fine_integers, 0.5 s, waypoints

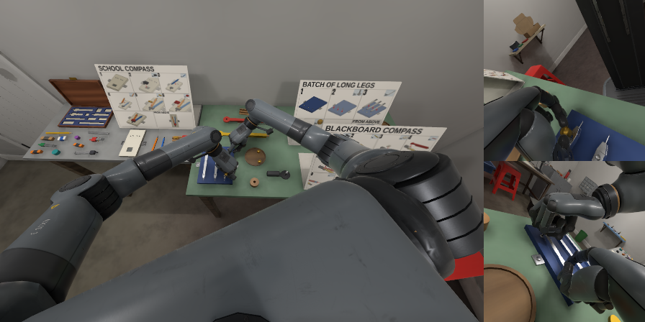R 516 -180 20, -2 15 -99, -12 98 15, 0, tips 35 77 94, 30 110 121, 6 40 65, -13 37 60. L 407 -86 23, 0 1 -100, 80 59 0, 2, tips 16 -32 107, 25 -57 109, 6 -45 64, -14 -43 57. Base. Head -24 61. Camera 109 -26 695, 44 -19 -88, -40 -92 0
51559,-17986,2023,1929,-31167,-2361,0,3538,7717,9449,2951,10989,12055,560,4014,6483,-1299,3735,5963,40735,-8650,2333,-14112,-27992,-100,245,1648,-3226,10721,2490,-5748,10877,560,-4493,6360,-1358,-4316,5678,0,0,0,-4130,10726

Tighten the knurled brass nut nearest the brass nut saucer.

51533,-18077,1746,1925,-31190,-2183,25,3532,7710,9447,3052,10602,12222,560,4016,6473,-1280,3739,5954,41168,-8418,2231,-3551,-31263,-95,0,1861,-3905,10442,2491,-5169,10580,560,-4493,6347,-1340,-4253,5713,1,7,0,-4123,10725
